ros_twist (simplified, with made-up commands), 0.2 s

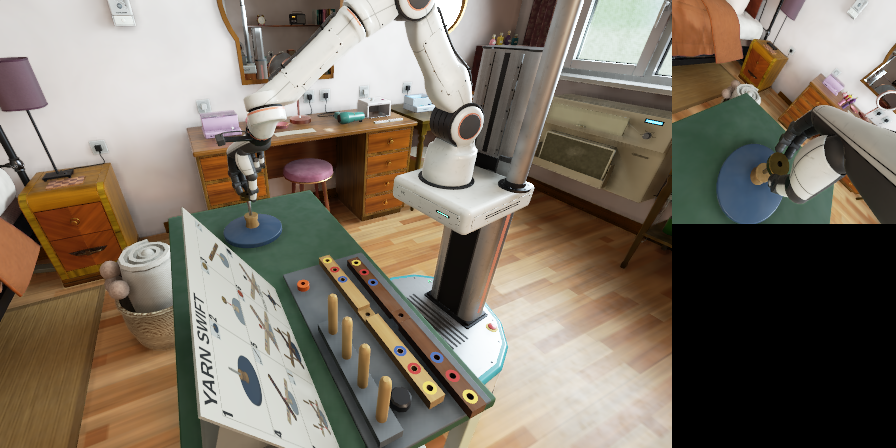R 617 -266 145, 0 -1 -100, 8 -100 1, 39, tips 22 34 177, 34 94 178, 9 94 178, -14 60 80, -31 60 72. Base. Camera 882 619 577, -47 -71 -53, -84 55 0

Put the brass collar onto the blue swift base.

twist: {linear: {x: -0.004, y: -0.002, z: -0.037}, angular: {x: 0.00, y: 0.00, z: 0.00}}
gripper: {position: 0.024}
thumb: {thumb_x: 0.000, thumb_y: 0.000, thumb_z: 0.000}
index: {index_x: 0.000, index_y: 0.000, index_z: 0.000}
middle: {middle_x: 0.000, middle_y: 0.000, middle_z: 0.000}
ring: {ring_x: 0.000, ring_y: 0.000, ring_z: 0.000}
little: {little_x: 0.000, little_y: 0.000, little_z: 0.000}
cmd_vel: {linear: {x: 0.000, y: 0.000}, angular: {z: 0.00}}
